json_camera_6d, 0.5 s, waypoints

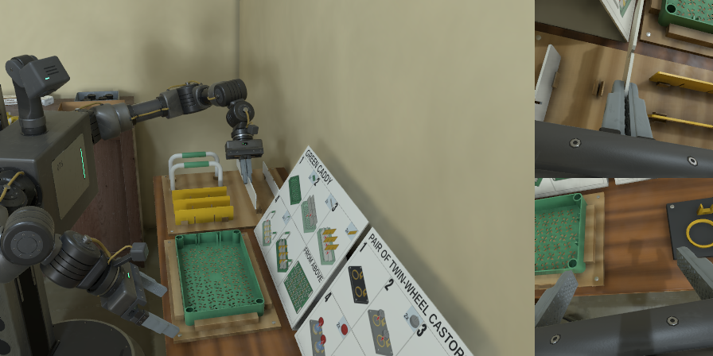R -193 248 979, 65 54 54, 35 42 -84, 110. L -60 5 1574, 12 97 -22, -98 7 -21, 2. Base. Camera 1606, 3 -90 -44
{"right": {"position": [-0.193, 0.248, 0.979], "rotation": [0.675, -0.733, -0.087, 0.346, 0.418, -0.840], "gripper": 0.110}, "left": {"position": [-0.060, 0.005, 1.574], "rotation": [0.188, -0.239, -0.953, -0.975, 0.071, -0.210], "gripper": 0.002}, "base": [0.000, 0.000, 0.000]}

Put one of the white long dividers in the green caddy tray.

{"right": {"position": [-0.193, 0.247, 0.979], "rotation": [0.674, -0.733, -0.087, 0.347, 0.418, -0.840], "gripper": 0.110}, "left": {"position": [-0.104, 0.091, 1.399], "rotation": [0.187, -0.243, -0.952, -0.975, 0.071, -0.210], "gripper": 0.000}, "base": [0.000, 0.000, 0.000]}
